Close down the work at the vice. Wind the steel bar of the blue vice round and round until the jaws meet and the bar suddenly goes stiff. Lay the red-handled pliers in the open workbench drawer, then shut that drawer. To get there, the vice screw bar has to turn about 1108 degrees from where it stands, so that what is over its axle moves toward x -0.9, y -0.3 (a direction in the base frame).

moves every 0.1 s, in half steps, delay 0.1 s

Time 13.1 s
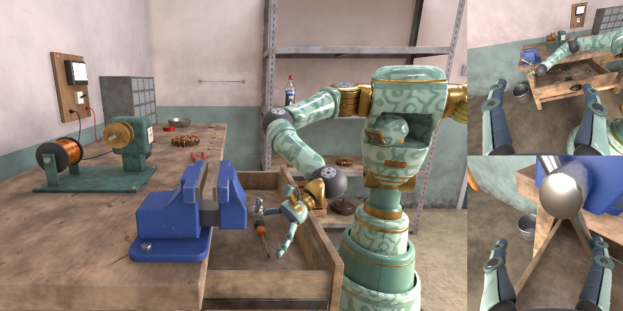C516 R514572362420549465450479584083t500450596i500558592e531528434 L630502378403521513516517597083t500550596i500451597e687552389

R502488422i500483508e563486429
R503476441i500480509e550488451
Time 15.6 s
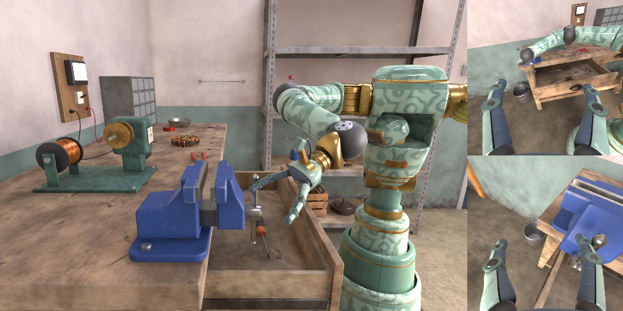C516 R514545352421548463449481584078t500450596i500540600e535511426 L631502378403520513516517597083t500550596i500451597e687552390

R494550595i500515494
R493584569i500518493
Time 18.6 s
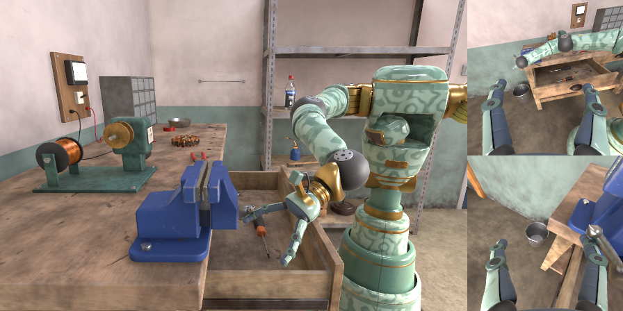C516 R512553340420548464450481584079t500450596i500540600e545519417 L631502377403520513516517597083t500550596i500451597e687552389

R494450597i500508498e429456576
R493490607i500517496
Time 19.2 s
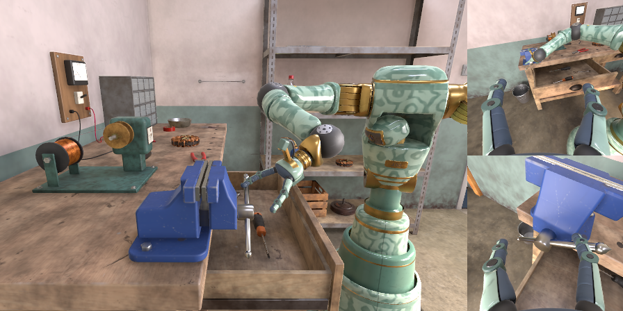C516 R511551367420548464450480584081t500450596i500543600e526511439 L631502378403520513517517597083t500550596i500451597e687552389

R501538513i500515491
R503524506i500506495
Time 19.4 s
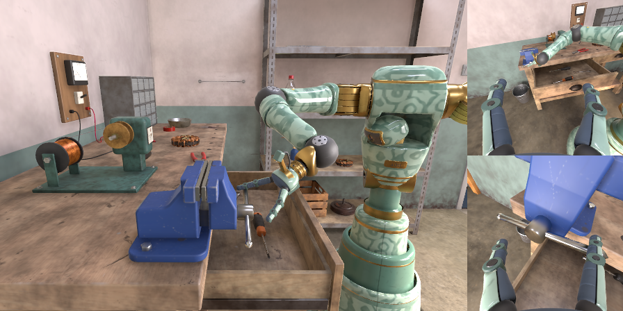C516 R510556369420549464450480584083t500450596i500557594e525514441 L630502378403521513517517597083t500550596i500451597e687552389

R501516501i500502497
Ri500500498
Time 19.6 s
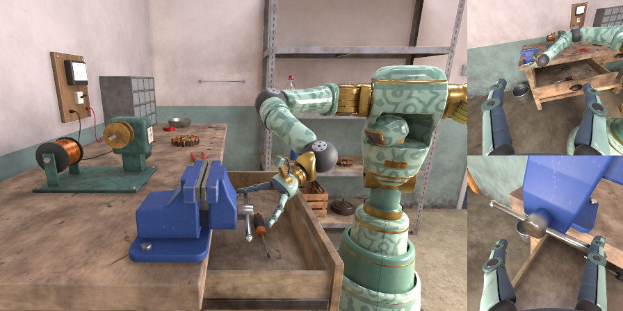C516 R510559369420549464450480584083t500450596i500559592e525515441 L631502378403521513516517597083t500550596i500451597e687552389

Ri500497499
Ri500495500
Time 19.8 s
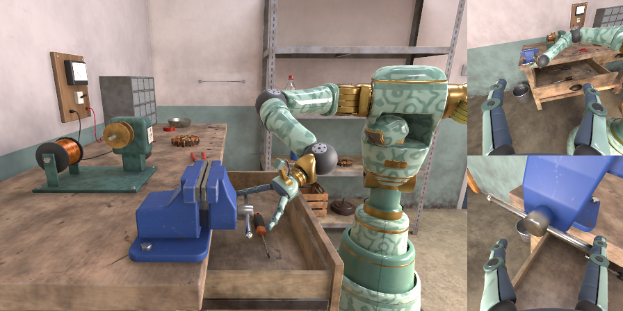C516 R510559369420549464450480584083t500450596i500558593e526516441 L631502378403521513516517597083t500550596i500451597e687552389

Ri500495500
Ri500495502
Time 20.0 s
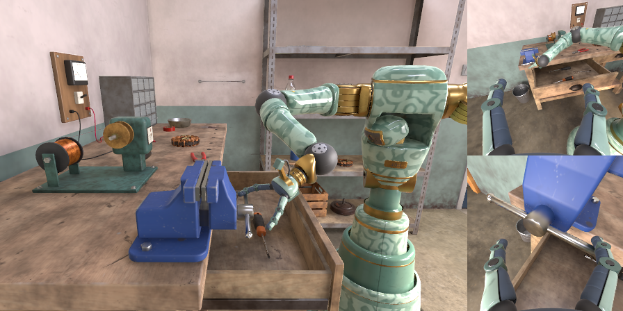C516 R510559369420549464450480584083t500450596i500555592e526516441 L631502378403521513516517597083t500550596i500451597e687552389

Ri500495503
R501498501i500495504
R503500500i500495504
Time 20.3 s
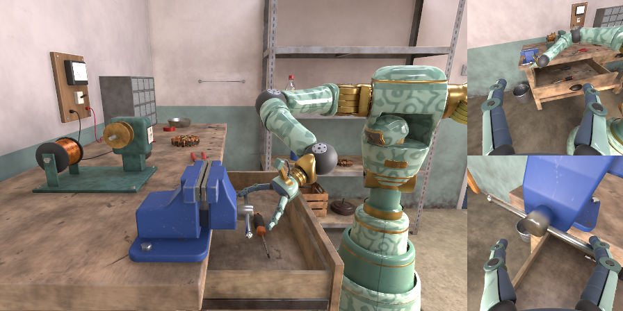C516 R510559369420549464450480584083t500450596i500553593e526516441 L631502378403521513516517597083t500550596i500451597e687552389

Ri500494504
Ri500493504
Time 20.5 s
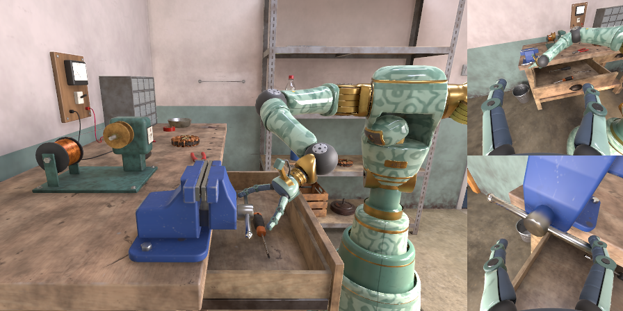C516 R510559368420549464450480584083t500450596i500553594e526516440 L631502378403521513516517597083t500550596i500451597e687552389

Ri500493504
R503496503i500492503
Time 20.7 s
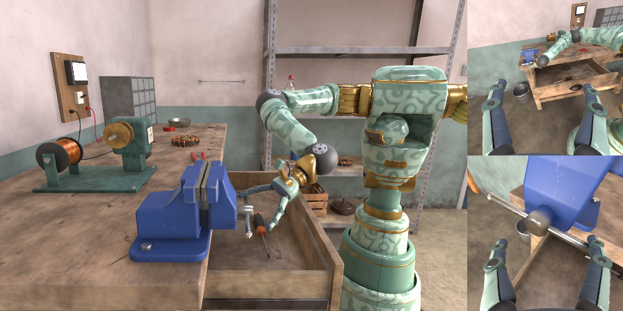C516 R510559368420549464450480584083t500450596i500552595e526516440 L631502378403521513516517597083t500550596i500451597e687552389

R507484502i500492503
R515470502i500492503
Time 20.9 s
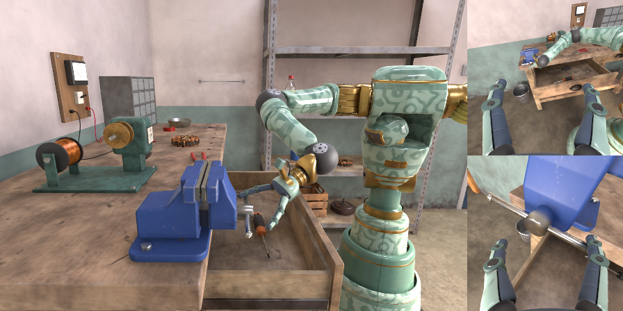C516 R511559369420549464450480584083t500450596i500550597e526516440 L630502378403521513516517597083t500550596i500451597e687552389

R535460503507496496500i500498501
R549458509514490492500i500503499
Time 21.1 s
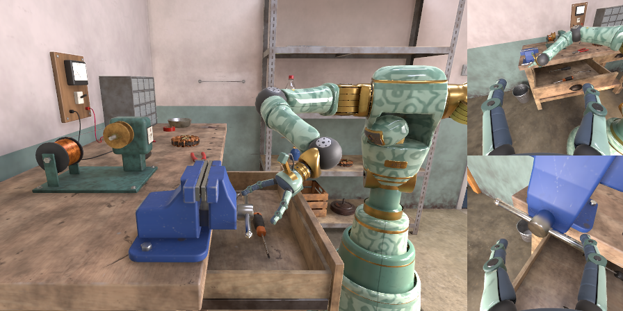C516 R513555369421549464449479584083t500450596i500545598e526514440 L630502378403521513516517597083t500550596i500451597e687552389

R534464537520486490500
R506468568525484488500t500503500i500498499
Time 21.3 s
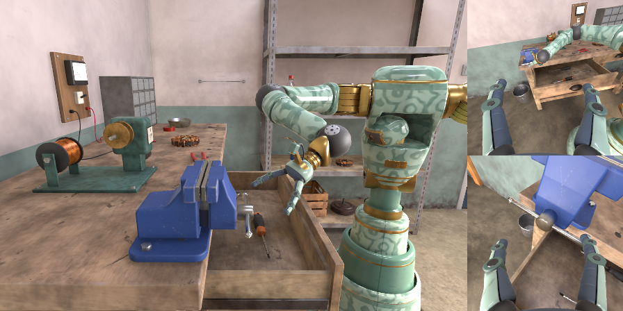C516 R518551370424555464444476580083t500450596i500547598e526512441 L631502378403520513516517597083t500550596i500451597e687552389

R478472588528482486500t500505500i500497499
R459478594529482484500t500505500i500497499
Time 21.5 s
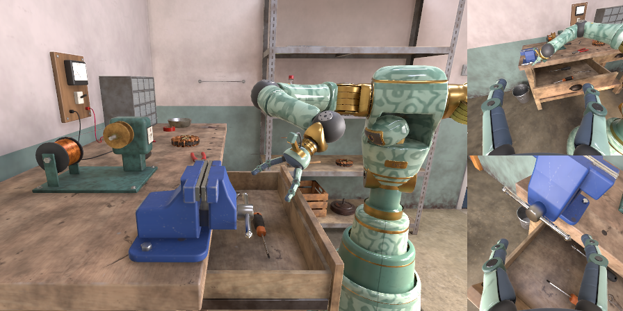C516 R518548378430562465438471573082t500452597i500545598e523510447 L631502378403520513516517597083t500550596i500451597e687552389

R453482594529482484500t500505500i500497500
R452484593529480484500t500504500i500496500
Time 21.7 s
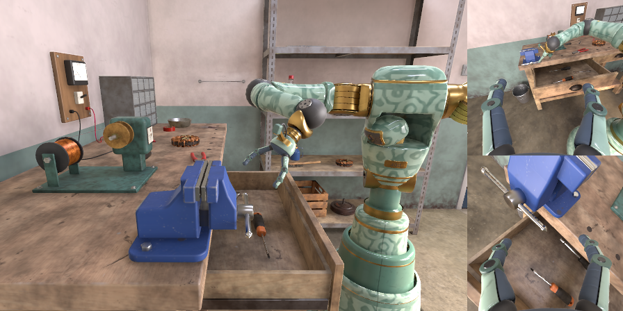C516 R513546389436570468432467565077t500456597i500544597e520509459 L630502378403521513516517597083t500550596i500451597e687552389

R452484593530480486500t500503500
R453482594530480486500t500502501i500494501
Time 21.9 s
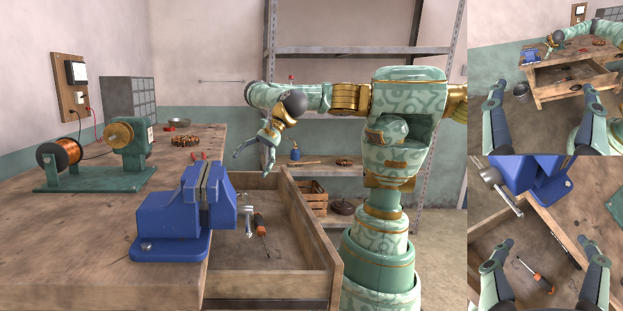C516 R508545399443577471425465556072t500459597i500541597e519510471 L630502378403521513516517597083t500550596i500451597e687552389

R453482594530480486500t500514501i500478500
R453482594529480487500t500502501i500494501
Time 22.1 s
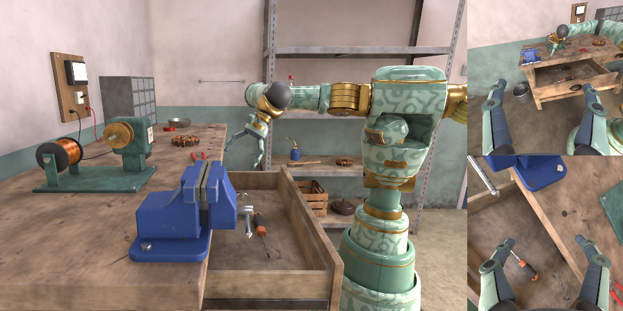C516 R503543410450583476419464546067t500460597i500538598e519511481 L630502378403521513516517597083t500550596i500451597e687552389

R452484593529482487500t500497499i500505499
R452484593530482486500
